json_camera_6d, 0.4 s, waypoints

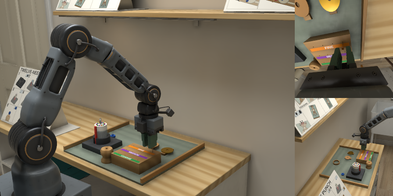R 8 164 1291, 4 96 28, 74 16 -65, 16. Camera 1464, -3 -96 -28
{"arm": {"position": [0.008, 0.164, 1.291], "rotation": [0.666, -0.233, 0.708, 0.745, 0.157, -0.649], "gripper": 0.016}}

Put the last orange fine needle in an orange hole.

{"arm": {"position": [0.008, 0.164, 1.291], "rotation": [0.666, -0.234, 0.708, 0.745, 0.157, -0.648], "gripper": 0.000}}
